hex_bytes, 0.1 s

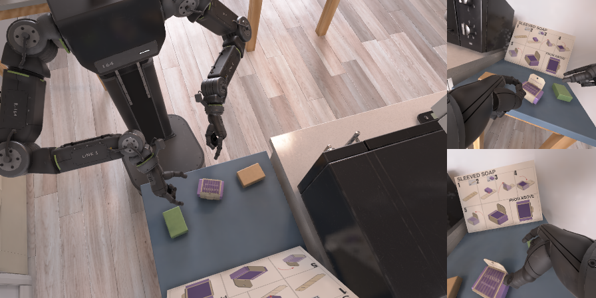R -105 839 276, 75 66 1, -7 9 -99, 48, tips 13 -2 104, 12 81 104, 6 37 62, -9 34 55, -18 33 50. L -41 875 435, -54 57 -62, -75 0 66, 0, tips 28 -66 79, 24 -92 102, 4 -34 54, -9 -32 49, -19 -32 46. Base. Camera 1808, 2 90 44, 100 -2 0

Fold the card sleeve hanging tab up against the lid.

done
